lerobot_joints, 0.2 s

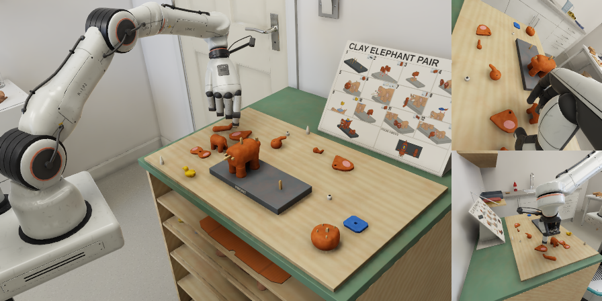R joints -24 51 60 -61 118 101, 662 171 88, 0 6 -100, -40 -91 -5, 38, tips 22 26 167, 21 108 168, 9 62 106, -14 57 94, -31 55 85. Torso joints 486. Base. Camera 74 -935 730, 38 77 -52, 86 -50 -11
{"j1.pos": -24.2, "j2.pos": 51.1, "j3.pos": 59.9, "j4.pos": -61.0, "j5.pos": 118.1, "j6.pos": 100.7, "grip.pos": 28, "thumb_x.pos": 21.8, "thumb_y.pos": 25.5, "thumb_z.pos": 166.8, "index_x.pos": 21.3, "index_y.pos": 107.9, "index_z.pos": 167.9, "middle_x.pos": 9.1, "middle_y.pos": 61.8, "middle_z.pos": 105.8, "ring_x.pos": -14.1, "ring_y.pos": 57.1, "ring_z.pos": 94.4, "little_x.pos": -30.6, "little_y.pos": 55.4, "little_z.pos": 85.1, "t1.pos": 486.2, "forward.pos": 0.0, "left.pos": 0.0, "turn_left.pos": 0.0}

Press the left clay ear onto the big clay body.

{"j1.pos": -27.7, "j2.pos": 54.0, "j3.pos": 58.9, "j4.pos": -65.3, "j5.pos": 119.3, "j6.pos": 118.0, "grip.pos": 28, "thumb_x.pos": 21.7, "thumb_y.pos": 25.4, "thumb_z.pos": 166.8, "index_x.pos": 21.3, "index_y.pos": 108.4, "index_z.pos": 168.1, "middle_x.pos": 9.1, "middle_y.pos": 62.5, "middle_z.pos": 105.3, "ring_x.pos": -14.1, "ring_y.pos": 57.1, "ring_z.pos": 94.4, "little_x.pos": -30.3, "little_y.pos": 55.4, "little_z.pos": 85.2, "t1.pos": 486.3, "forward.pos": 0.0, "left.pos": 0.0, "turn_left.pos": 0.0}
